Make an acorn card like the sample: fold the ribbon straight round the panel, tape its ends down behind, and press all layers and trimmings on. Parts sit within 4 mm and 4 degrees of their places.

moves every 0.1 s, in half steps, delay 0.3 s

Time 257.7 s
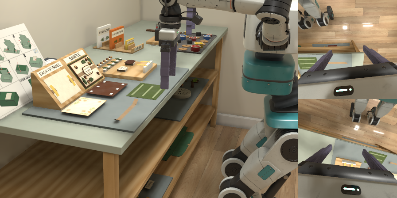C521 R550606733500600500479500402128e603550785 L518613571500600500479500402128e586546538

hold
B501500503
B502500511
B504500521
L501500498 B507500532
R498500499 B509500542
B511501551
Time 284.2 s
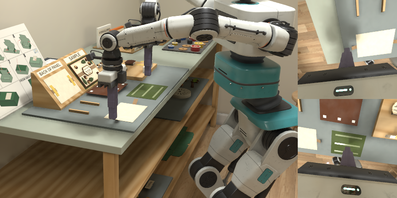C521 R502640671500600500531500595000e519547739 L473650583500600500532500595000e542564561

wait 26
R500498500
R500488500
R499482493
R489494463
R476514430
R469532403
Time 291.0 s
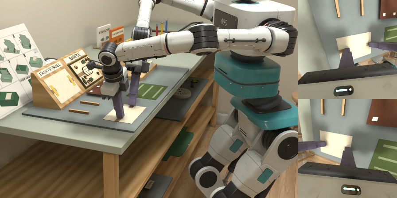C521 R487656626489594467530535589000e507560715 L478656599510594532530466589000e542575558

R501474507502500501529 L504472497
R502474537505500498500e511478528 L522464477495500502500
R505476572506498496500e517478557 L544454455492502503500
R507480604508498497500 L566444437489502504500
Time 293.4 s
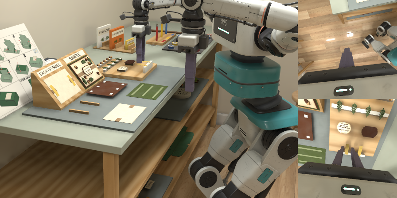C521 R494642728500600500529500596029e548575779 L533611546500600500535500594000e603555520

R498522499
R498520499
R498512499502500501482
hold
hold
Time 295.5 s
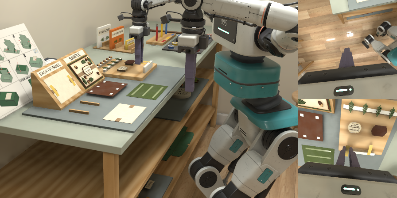C521 R491640712500600501533499595015e537567771 L533611546501600500535500594000e602555520

R483500367497508501500
R481500366497508501500
R481500366497508501500
R481500366499508502500
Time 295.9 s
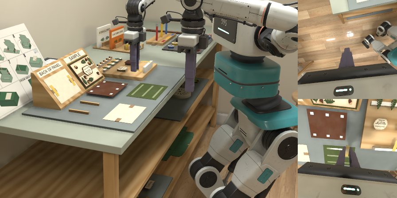C521 R488640683500600501538499592015e519558749 L533611546500600500535500594000e602555520

R483500367499510502500e477502373
R481500371497508501500e489506377
R482498378497508501500
R486498406
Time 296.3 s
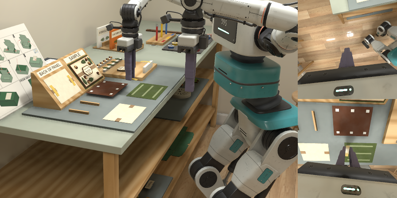C521 R484640654500600501544499590015e509557722 L533611546501600500535500594000e602555520

R491500440499504502500
R493500472
hold
R497500501497500501500
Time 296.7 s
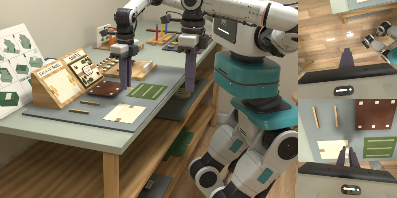C521 R481640629501600501549499587015e508560697 L533611545501600500535500594000e602555520

hold
hold
R500498500 B500500501
B500500511
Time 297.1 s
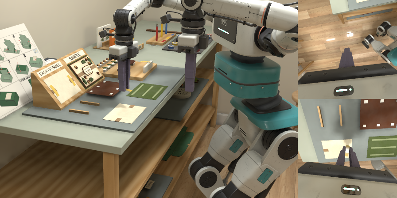C521 R480640625500600500550500587015e508561694 L533611546500600500535500594000e602555520

B500500528
R501500498 L504500497 B500500545
R502500496 B500500553
B500500551
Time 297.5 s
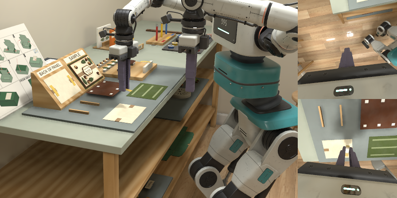C521 R480640625500600500550500587015e508561693 L533611545501600500534500594000e604555520

B500500541
B500500524
R499500502
R498500504 L496500503
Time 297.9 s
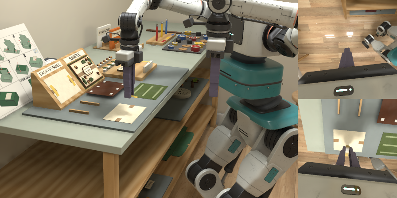C521 R486640607500600500537500593015e503561677 L549611536500600500521499598000e624555521

hold
hold
hold
R498488499 L500500500
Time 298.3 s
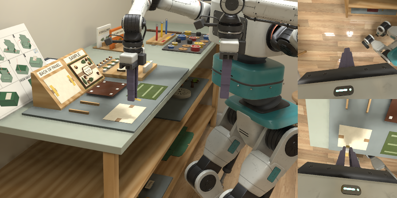C521 R489640600500600500532500595015e502560673 L556611533500600500515500599000e630555522

R493482496
R468510484
R442546474
R439564475
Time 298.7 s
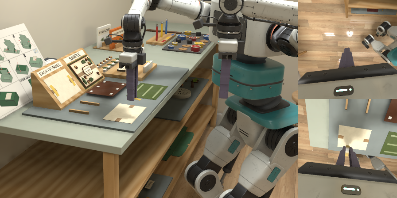C521 R488639600500600500532500595015e502560673 L556611533500600500516500599000e629555522

R452560479
R473544487
R489526495
R498512499
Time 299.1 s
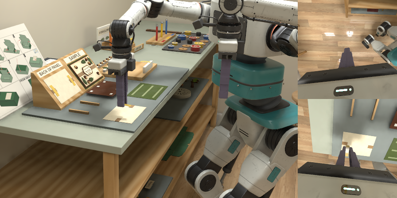C521 R479646596501600500532499595015e504568666 L556611533500600500516500599000e629555522

hold
hold
hold
R499512502
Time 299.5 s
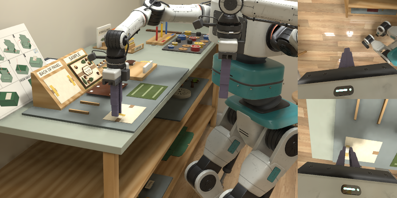C521 R475652594500600500532500595015e505573662 L556611533500600500516500599000e629555522

R499524502
R501522503
R502510501
R500502500
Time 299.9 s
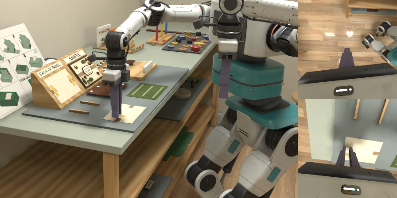C521 R475654594500600500532500595015e505574663 L556611533500600500516500599000e629555522

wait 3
R500500500500500500510
R500500500500500500507
hold
hold
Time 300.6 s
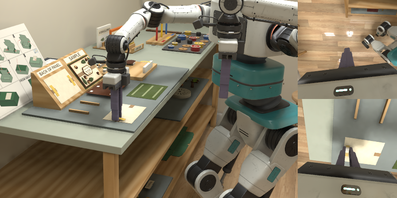C521 R475656595500600500532500595015e504575663 L556611533500600500516500599000e629555522

R500498500
R500492500
R504490497
R509494495
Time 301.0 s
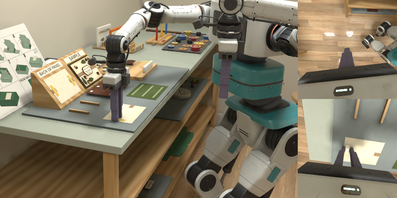C521 R475656595500600500532500595022e504575663 L556611533500600500516500599000e629555522

R511498496500498500478
hold
R502500501
hold
